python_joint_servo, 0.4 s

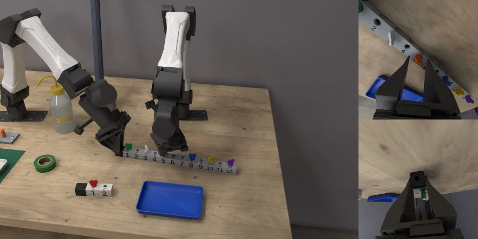R joints 58 21 109 13 80 -14, 278 94 20, 15 59 -79, -97 25 0, 25. L joints 9 8 114 58 90 26, 314 242 46, 1 0 -100, -31 95 -1, 32. Camera 1117 256 710, -82 3 -57, 3 100 1
right.servo_j([1.019, 0.361, 1.908, 0.234, 1.389, -0.242])
right.gripper.move(0.025)
left.servo_j([0.149, 0.133, 1.983, 1.012, 1.571, 0.461])
left.gripper.move(0.032)

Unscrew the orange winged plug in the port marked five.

right.gripper.move(0.014)
left.servo_j([0.283, 0.151, 1.966, 1.016, 1.572, -0.301])
